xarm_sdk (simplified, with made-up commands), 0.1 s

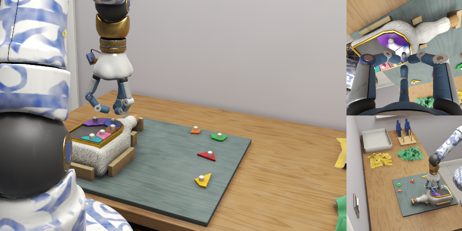R 402 283 121, -1 0 -100, 87 -49 0, 18, tips 0 -17 133, 15 9 133, -15 8 132. Base. Camera -115 -420 456, 67 65 -36, 71 -70 5
arm.set_servo_cartesian([402.4, 283.1, 120.9, -179.7, 0.4, 60.3])
arm.set_gripper_position(108)
arm.move_thumb(0.0, -17.1, 132.8)
arm.move_index(14.7, 8.6, 132.6)
arm.move_middle(-14.6, 8.4, 132.0)
base.move(0.0, 0.0, 0.0)

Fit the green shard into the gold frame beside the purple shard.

arm.set_servo_cartesian([402.4, 283.3, 126.6, -179.7, 0.4, 60.3])
arm.set_gripper_position(110)
arm.move_thumb(0.0, -17.2, 132.8)
arm.move_index(14.9, 8.9, 132.8)
arm.move_middle(-14.9, 8.5, 132.1)
base.move(0.1, -0.1, 0.0)
